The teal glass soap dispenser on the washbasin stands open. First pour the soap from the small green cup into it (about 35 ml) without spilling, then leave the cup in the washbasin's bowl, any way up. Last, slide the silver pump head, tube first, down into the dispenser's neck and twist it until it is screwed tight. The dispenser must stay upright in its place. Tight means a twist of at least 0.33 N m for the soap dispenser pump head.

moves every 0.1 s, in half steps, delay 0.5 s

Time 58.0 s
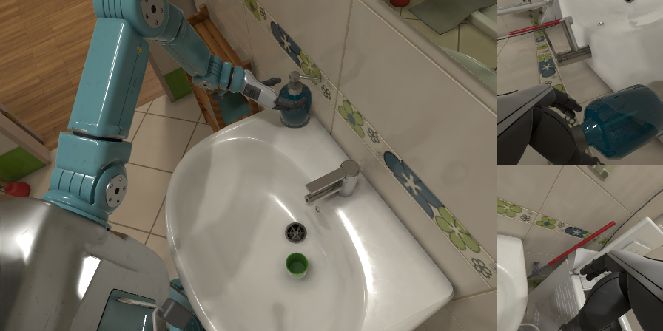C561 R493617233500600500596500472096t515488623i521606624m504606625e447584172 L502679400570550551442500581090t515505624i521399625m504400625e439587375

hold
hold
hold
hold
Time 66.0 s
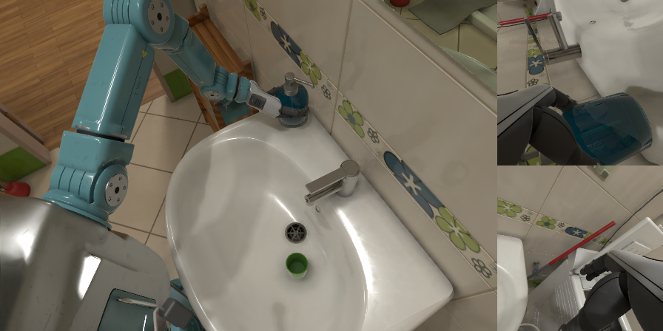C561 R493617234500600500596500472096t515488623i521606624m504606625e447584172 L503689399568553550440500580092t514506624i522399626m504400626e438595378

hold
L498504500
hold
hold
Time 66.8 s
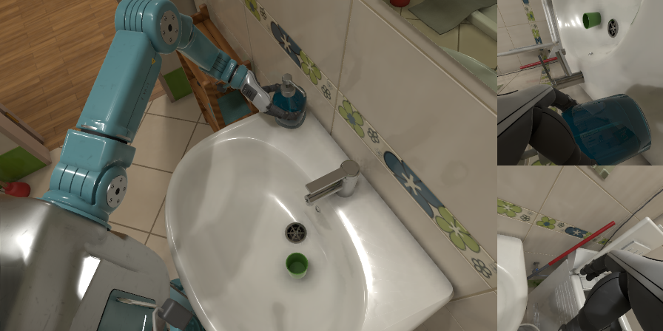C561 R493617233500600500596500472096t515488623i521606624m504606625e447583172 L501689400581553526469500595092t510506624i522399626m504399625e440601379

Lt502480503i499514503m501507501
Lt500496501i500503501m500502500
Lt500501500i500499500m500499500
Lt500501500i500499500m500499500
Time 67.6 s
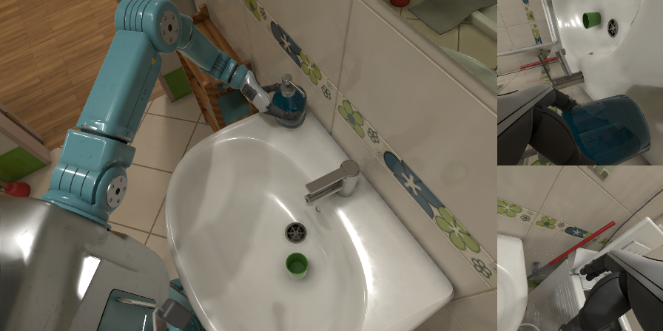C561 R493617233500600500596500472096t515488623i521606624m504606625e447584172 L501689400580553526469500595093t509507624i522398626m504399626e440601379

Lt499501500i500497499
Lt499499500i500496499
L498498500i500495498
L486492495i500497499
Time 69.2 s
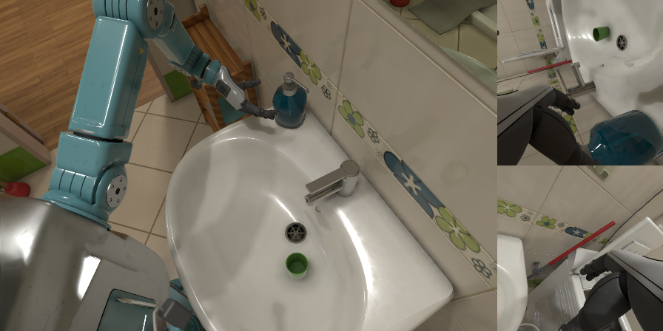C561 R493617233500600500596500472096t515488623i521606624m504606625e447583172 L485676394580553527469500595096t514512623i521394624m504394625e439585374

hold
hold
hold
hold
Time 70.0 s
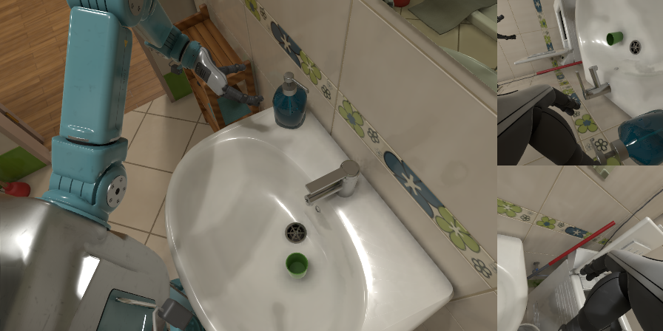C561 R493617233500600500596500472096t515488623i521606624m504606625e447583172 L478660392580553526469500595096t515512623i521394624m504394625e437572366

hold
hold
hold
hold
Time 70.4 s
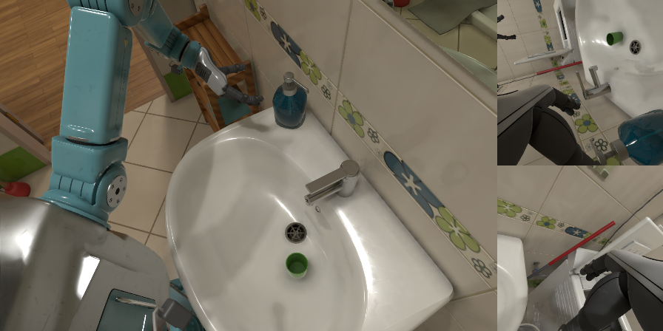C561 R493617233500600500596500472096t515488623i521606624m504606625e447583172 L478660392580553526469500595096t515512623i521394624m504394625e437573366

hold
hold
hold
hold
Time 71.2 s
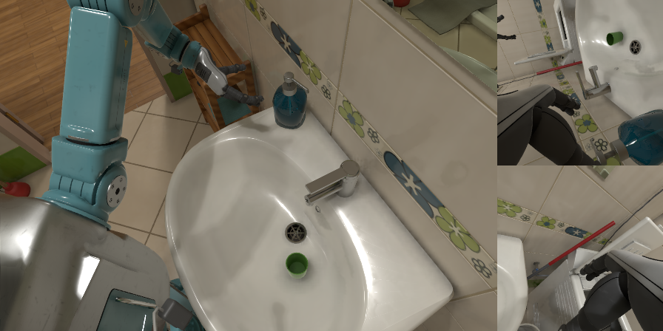C561 R493617233500600500596500472096t515488623i521606624m504606625e447583172 L478660392580553526469500595096t515512623i521394624m504394625e437573366

done
